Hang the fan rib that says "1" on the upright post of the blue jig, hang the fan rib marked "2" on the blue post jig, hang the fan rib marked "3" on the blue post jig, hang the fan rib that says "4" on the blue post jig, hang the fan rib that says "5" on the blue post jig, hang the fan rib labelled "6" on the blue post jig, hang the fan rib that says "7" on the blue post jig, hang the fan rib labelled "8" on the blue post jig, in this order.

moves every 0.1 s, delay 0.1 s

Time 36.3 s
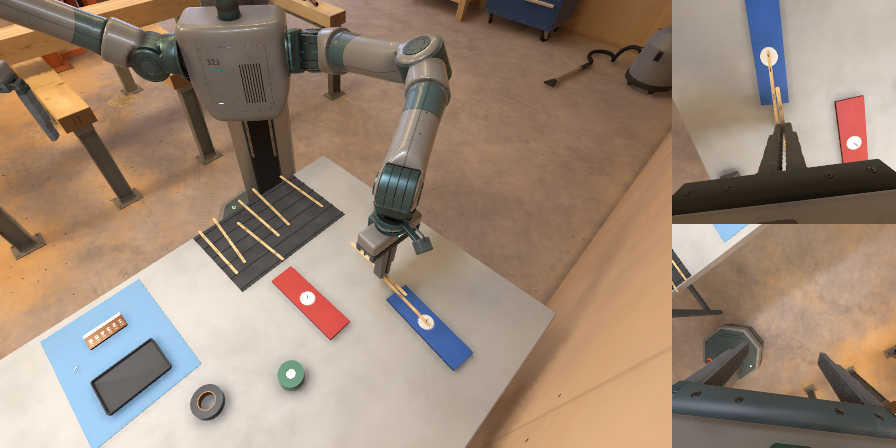C551 R320636421500600500400500491128e277576494 L527679359499600501424500435006e548600441

L529511469498502499500
L521512479498502499500
L513512486
L507510493
L503507496
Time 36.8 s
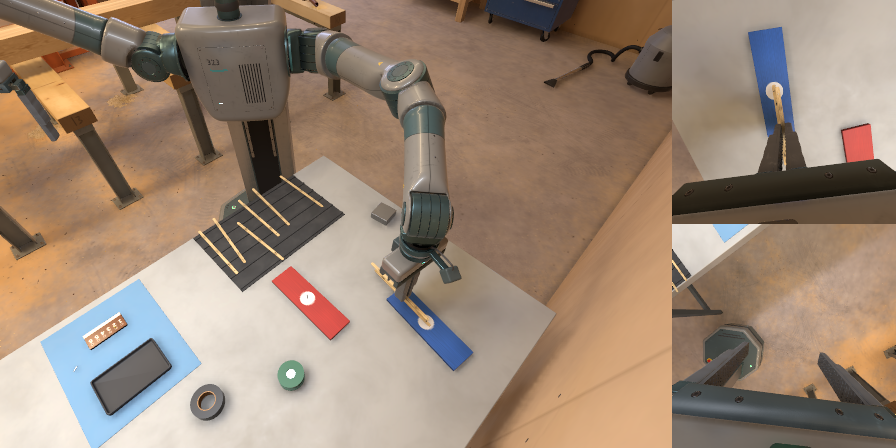C551 R320636421500600500400500491128e277576494 L539683347499600500421500438006e540609433

L501504499
hold
hold
hold
hold
L504501504
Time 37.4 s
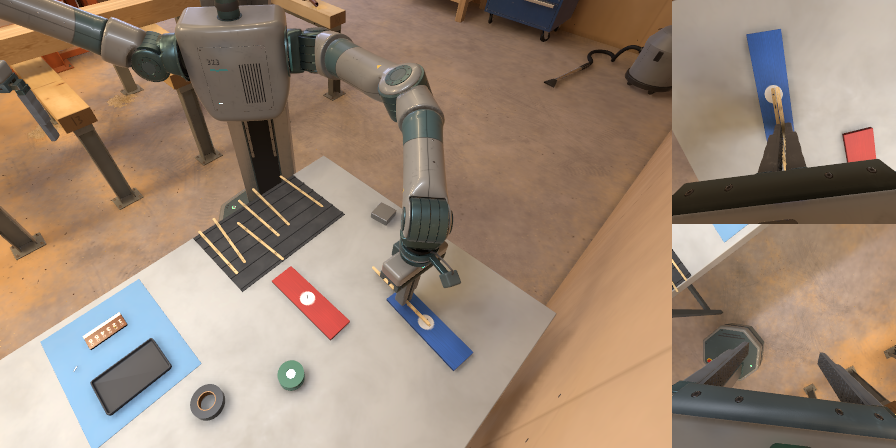C551 R320636421500600500400500491128e277576494 L539685346500600500421500438006e539611432

L506502506
L507503507
L505503506
L503503504
L501503502
